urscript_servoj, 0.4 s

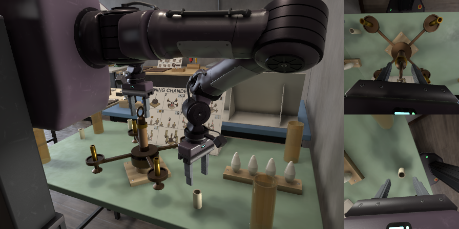R joints 87 98 -124 138 -64 -26 57, 219 -329 897, 0 -1 -100, -92 40 0, 61. L joints 136 -11 -127 110 -32 29 -158, 348 -74 1032, 0 -1 -100, 16 99 -1, 54. Torso joints 806. Base. Camera -361 -500 1308, 87 36 -33, 37 -93 -5
servoj([1.5263, 1.7180, -2.1574, 2.4105, -1.1162, -0.4569, 0.9988]) # right
rq_move(115) # right
servoj([2.3788, -0.1995, -2.2084, 1.9210, -0.5614, 0.4984, -2.7539]) # left
rq_move(130) # left
set_torso([0.806])
set_base([0.000, 0.000, 0.0000])

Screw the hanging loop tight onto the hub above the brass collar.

servoj([1.5265, 1.7167, -2.1572, 2.4102, -1.1169, -0.4565, 1.0005]) # right
servoj([2.3271, -0.1699, -2.1698, 1.9122, -0.6462, 0.4798, -2.4602]) # left
rq_move(131) # left
set_base([0.000, 0.000, -0.0005])
